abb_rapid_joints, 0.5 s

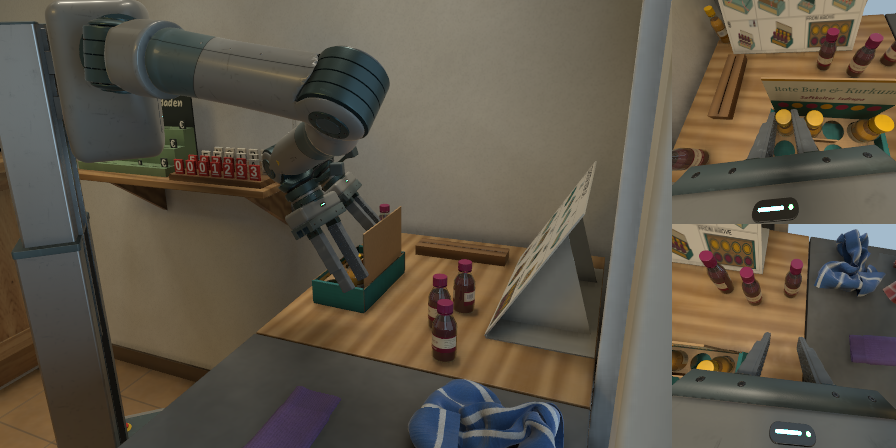R joints 83 52 -128 140 -146 95 -33, 435 -357 119, 37 -39 -85, -72 -69 0, 50. L joints 80 9 -118 106 23 -58 94, 594 -119 106, 55 -38 -74, -56 -83 0, 27. Torso joints 775. Base. Camera 108 -1287 561, 29 90 -32, 95 -31 -4
T_ROB_R: MoveAbsJ [83.2,51.7,-127.9,140.1,-146.5,94.5,-32.9], vmax, fine, tool0;
T_ROB_R: g_MoveTo 49.7;
T_ROB_L: MoveAbsJ [80.3,9.0,-118.3,106.1,23.2,-58.2,93.6], vmax, fine, tool0;
T_ROB_L: g_MoveTo 27.1;
Set_torso [775.4];
Set_base [0.0,0.0,0.0];

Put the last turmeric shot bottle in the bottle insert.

T_ROB_L: MoveAbsJ [80.5,8.9,-118.2,106.1,23.6,-58.3,93.5], vmax, fine, tool0;
T_ROB_L: g_MoveTo 40.1;
Set_base [0.1,0.1,0.0];
